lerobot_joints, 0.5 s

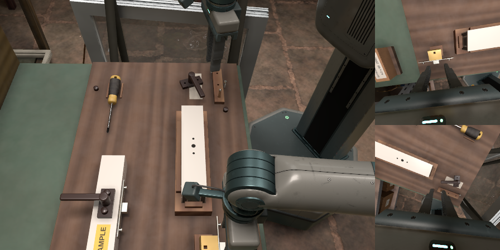R joints 116 24 -102 109 -69 82 -84, 529 -60 206, 1 0 -100, -27 -96 0, 26. L joints 102 39 -107 78 -79 83 8, 709 311 105, 0 0 -100, -48 -88 0, 45. Torso joints 637. Base. Camera 905 453 790, -30 -51 -80, -87 49 2
{"right_j1.pos": 115.7, "right_j2.pos": 24.3, "right_j3.pos": -101.8, "right_j4.pos": 108.9, "right_j5.pos": -68.9, "right_j6.pos": 82.0, "right_j7.pos": -83.8, "right_grip.pos": 20, "left_j1.pos": 102.3, "left_j2.pos": 38.9, "left_j3.pos": -106.7, "left_j4.pos": 77.6, "left_j5.pos": -78.7, "left_j6.pos": 83.5, "left_j7.pos": 8.1, "left_grip.pos": 35, "t1.pos": 637.3, "forward.pos": 0.0, "left.pos": 0.0, "turn_left.pos": 0.0}

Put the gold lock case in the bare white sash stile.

{"right_j1.pos": 110.2, "right_j2.pos": 26.0, "right_j3.pos": -109.0, "right_j4.pos": 121.6, "right_j5.pos": -79.4, "right_j6.pos": 72.6, "right_j7.pos": -60.7, "right_grip.pos": 20, "left_j1.pos": 101.1, "left_j2.pos": 39.4, "left_j3.pos": -107.1, "left_j4.pos": 78.4, "left_j5.pos": -80.0, "left_j6.pos": 81.7, "left_j7.pos": 8.4, "left_grip.pos": 35, "t1.pos": 637.8, "forward.pos": 0.0, "left.pos": 0.0, "turn_left.pos": 0.0}
